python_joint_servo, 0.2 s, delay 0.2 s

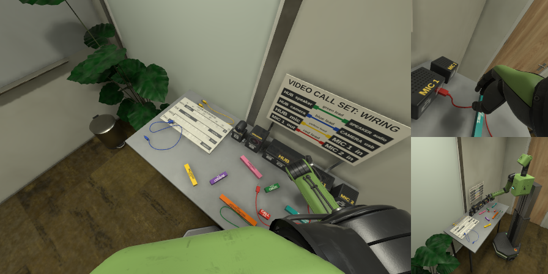R joints -16 34 94 -112 143, 210 -478 110, -6 -20 -98, -77 -61 17, 24, tips 15 27 124, 24 67 125, 7 67 125, -10 40 66. Torso joints 932. Base. Head -9 57. Camera 119 -11 845, 53 -8 -84, -15 -99 0
arm.servo_j([-0.280, 0.589, 1.643, -1.950, 2.494])
arm.gripper.move(0.024)
arm.move_thumb(0.015, 0.027, 0.124)
arm.move_index(0.024, 0.067, 0.125)
arm.move_middle(0.007, 0.067, 0.125)
arm.move_ring(-0.010, 0.040, 0.066)
torso.move(0.932)
base.move(0.000, 0.000, 0.000)
head.move(-0.150, 1.000)

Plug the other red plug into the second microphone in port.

arm.servo_j([-0.296, 0.559, 1.692, -1.969, 2.501])
arm.move_thumb(0.015, 0.028, 0.124)
base.move(0.000, 0.000, 0.001)
head.move(-0.148, 1.000)
